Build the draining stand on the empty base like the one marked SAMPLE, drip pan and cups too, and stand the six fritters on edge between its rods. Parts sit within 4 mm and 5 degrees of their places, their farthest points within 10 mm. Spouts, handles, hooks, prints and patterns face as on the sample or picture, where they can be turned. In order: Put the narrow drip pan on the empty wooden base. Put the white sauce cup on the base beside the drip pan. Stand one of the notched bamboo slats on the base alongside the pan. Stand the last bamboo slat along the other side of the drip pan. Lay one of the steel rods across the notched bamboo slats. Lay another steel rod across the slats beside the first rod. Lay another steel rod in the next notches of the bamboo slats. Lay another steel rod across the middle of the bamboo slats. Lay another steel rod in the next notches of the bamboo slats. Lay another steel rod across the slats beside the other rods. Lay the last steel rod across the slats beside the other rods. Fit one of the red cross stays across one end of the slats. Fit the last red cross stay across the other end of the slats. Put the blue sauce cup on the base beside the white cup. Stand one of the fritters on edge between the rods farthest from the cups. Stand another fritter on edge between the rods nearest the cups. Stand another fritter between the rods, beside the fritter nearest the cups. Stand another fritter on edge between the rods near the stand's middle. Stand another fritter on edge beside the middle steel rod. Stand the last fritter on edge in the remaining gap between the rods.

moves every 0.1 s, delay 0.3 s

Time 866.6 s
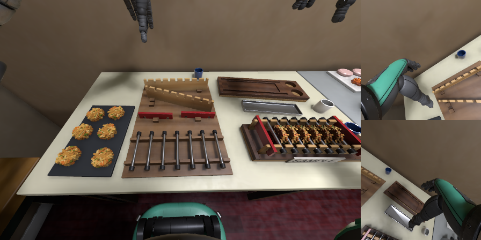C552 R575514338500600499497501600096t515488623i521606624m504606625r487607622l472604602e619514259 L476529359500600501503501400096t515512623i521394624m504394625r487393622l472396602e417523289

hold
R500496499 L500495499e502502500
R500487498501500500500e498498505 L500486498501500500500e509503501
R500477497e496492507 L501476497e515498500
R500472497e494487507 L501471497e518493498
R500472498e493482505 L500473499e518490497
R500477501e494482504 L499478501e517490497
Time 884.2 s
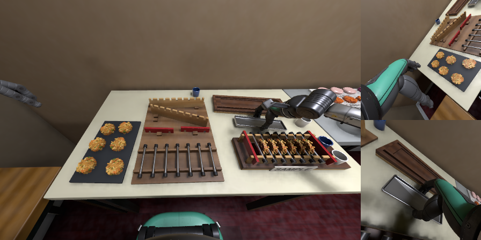C548 R590599337500600500511500599054t515514625i524582625m507582625r490542557l478541551e628536239 L400550298500600501459501409096t515512623i521394624m504394625r487393622l472396602e382512193

R485493555
R485498557500499499500
R487503548
R491510532
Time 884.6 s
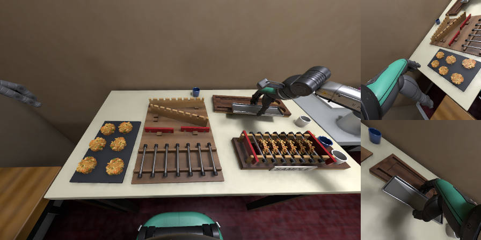C548 R585591354500600499510500599054t515514624i524582625m506582625r490543556l479541551e623543255 L400550298500600501459501409096t515512623i521394624m504394625r487393622l472396602e382512193

R496514515
R499509505
R501503501501500500500
hold
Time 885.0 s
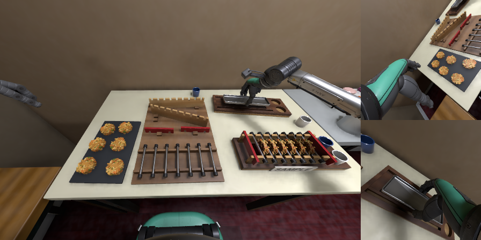C548 R581594369501600499510501600054t515514624i524582625m506582625r490543556l479541551e616548268 L400550298500600501459501409096t515512623i521394624m504394625r487393622l472396602e383512193

hold
hold
R499504500
R499507500499499499500
R499507499
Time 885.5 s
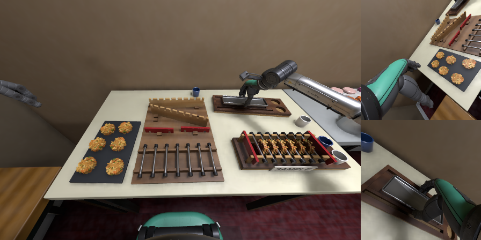C548 R581595369501600500510500600054t515514624i524582625m506582625r490543556l479541551e616549268 L400550298500600501459501409096t515512623i521394624m504394625r487393622l472396602e383512193

hold
hold
R500501500t500506500i500497500m500497500
Rt500499500i500499500m500499500
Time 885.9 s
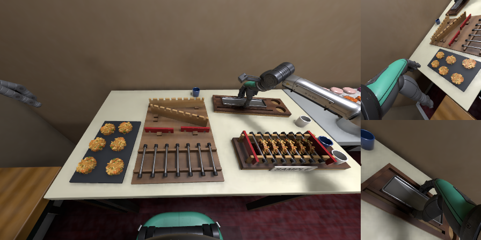C548 R581597369502600499509501600054t515514624i524582625m506582625r490543556l479541551e615549268 L400550298500600501459501409096t515512623i521394624m504394625r487393622l472396602e382512193

Ri500501500m500501500
Rt500499500i500502500m500502500
Rt500499500i500503500m500503500
Rt500498500i500504500m500504500
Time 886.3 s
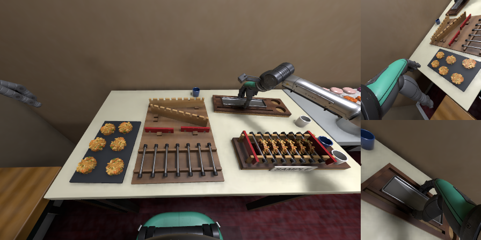C548 R581597369502600499509501600055t515512624i524582625m506582625r490543556l479541551e615549268 L400550298500600501459501409096t515512623i521394624m504394625r487393622l472396602e383512194

Rt500494500i500507500m500508500r500499502l500500502
Ri500507500m500508500r500498506l500499503
Ri500502500m500507500r500499505l501498506
Rm500501500l501498505
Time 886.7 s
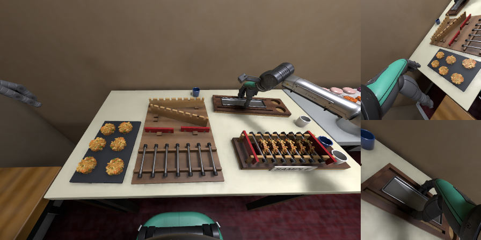C548 R581597369502600499509501600060t515510624i524585625m506585625r490543556l478541551e615549268 L400550298500600501459501409096t515512623i521394624m504394625r487393622l472396602e383512194

Rt500497500i500498500m500497500r500500502l500500503
Rt500497500r500500502l500500502
Rt500496500r500500502l500500502
Rr500500502
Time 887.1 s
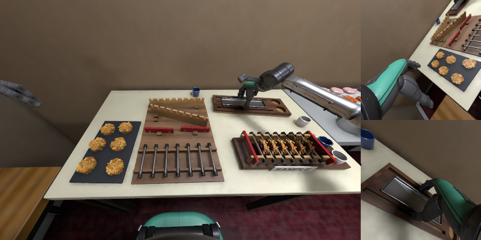C548 R581597369502600499509501600068t515507624i524589625m506591625r490541562l479539557e615549268 L400550298500600501459501409096t515512623i521394624m504394625r487393622l472396602e383512193

Rr500500502
R500498499
R500488499t501496499r500499501
R503478498500502500500t501500500i500496500m500497500r500499501
R515475492501507500500t500504500i500494500m500495500
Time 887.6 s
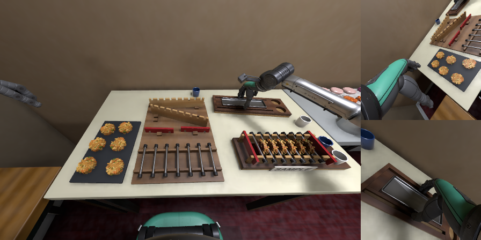C548 R581597369502600499509501600068t515506625i524588625m506589625r490541565l479539559e615549268 L400550298500600501459501409096t515512623i521394624m504394625r487393622l472396602e383512193

R529480484501512500500t500506500m500495500
R541488478500517500500m500496500
R546495476500519501500t500501500m500499500
R547498475500520501500t500506500i500496500m500497500r500500499l500500499
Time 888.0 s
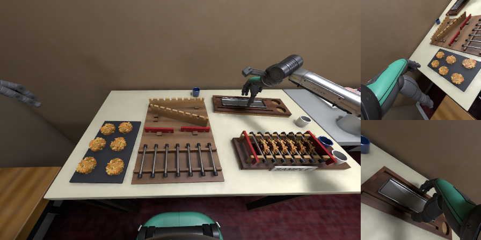C548 R585590367502600499515500599063t515507624i524584625m506585625r490540566l479539559e616547267 L400550298500600501459501409096t515512623i521394624m504394625r487393622l472396602e383512193

R547498475500520500500t500502500i500499500m500499500r500500501l500499500
R547498475500520500500t500506500i500497500m500497500r500500499l500500499
R547499475500520500500t500499500i500502500m500501500r500500501l500500501
R547499475500520500500
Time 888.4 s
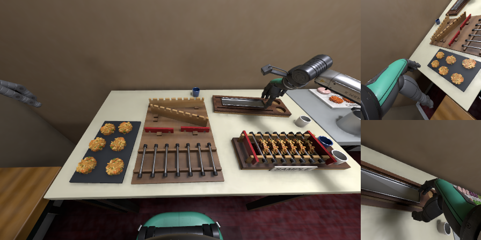C548 R605588356501600500543500590054t515512624i524580625m506582625r490540565l478539559e624542254 L400550298500600501459501409096t515512623i521394624m504394625r487393622l472396602e382512194

R547499476500520500500
R546499476500520500500
R544501476500519500500
R533504482500515499500
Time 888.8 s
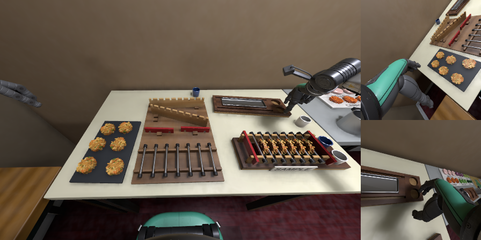C548 R621587348500600500564500577055t515512624i524582625m506582625r490540566l478539560e627538246 L400550298500600501459501409096t515512623i521394624m504394625r487393622l472396602e382512194

R521509489500509499500
R509508495500504500500
hold
hold
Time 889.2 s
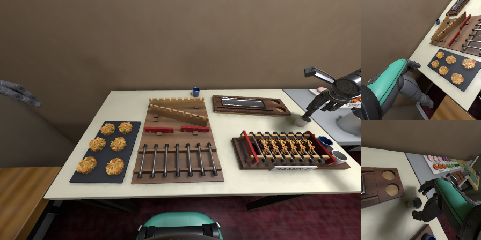C548 R636588339501600500580499560056t515512624i524582625m506582625r490540566l478539560e628535239 L400550298500600501459501409096t515512623i521394624m504394625r487393622l472396602e382512194

hold
hold
R502507500499500500500
R504515501
R503520500
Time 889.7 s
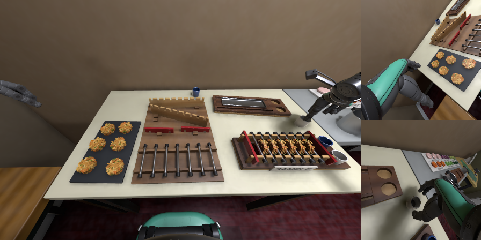C548 R638590338501600500581499559056t515512624i524582625m506582625r490540566l478539560e629534239 L400550298500600501459501409096t515512623i521394624m504394625r487393622l472396602e383512194

R501518500
R500512500
hold
hold
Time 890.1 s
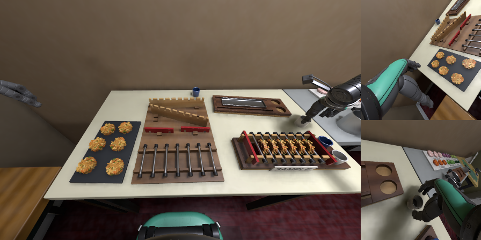C548 R639595339500600499581500558056t515512624i524582625m506582625r490540566l478539560e628535239 L400550298500600501459501409096t515512623i521394624m504394625r487393622l472396602e382512193

hold
Rt500506500i500494500m500495500
Rt500512500i500489500m500489500
Rt500512500i500488500m500488500
Rt500510500i500490500m500489500
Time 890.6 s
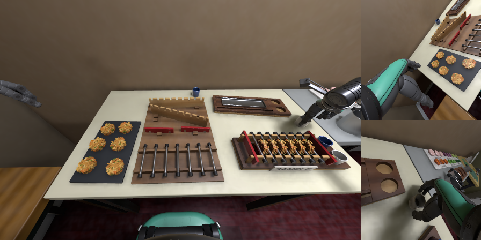C548 R639597339501600499581500559056t515512624i524582625m506582625r490540566l478539560e628536240 L400550298500600501459501409096t515512623i521394624m504394625r487393622l472396602e383512194

Rt500502500i500499500m500500499r500500499l501500499
Rt501507498i499499499m500500499r500500497l501500497
hold
Rt501509498i499495499m500495499r500500497
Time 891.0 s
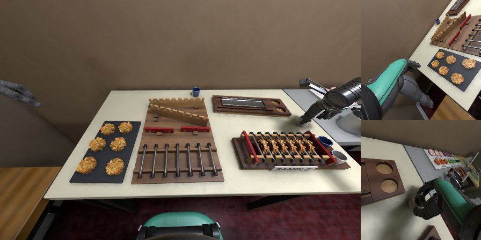C548 R639597339501600499581500558037t515520625i524571626m506571626r490540566l478539560e628536240 L400550298500600501459501409096t515512623i521394624m504394625r487393622l472396602e383512194

Ri499493499r500500497l501500498
Rt500507499r500500497l501500498
Rt500508499r500500497l500500498
R500498500i500495499r500500497l500500498
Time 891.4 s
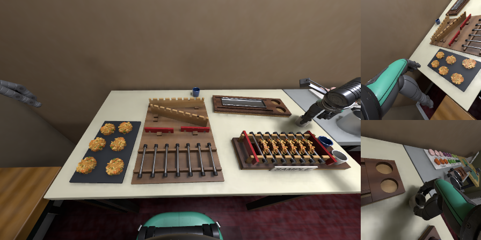C548 R639598339501600499581500558036t516522624i524573625m506573625r490540563l479539557e628536240 L400550298500600501459501409096t515512623i521394624m504394625r487393622l472396602e382512194

R500490500
R498481502r500501497l500501498
R492474510
R485472519
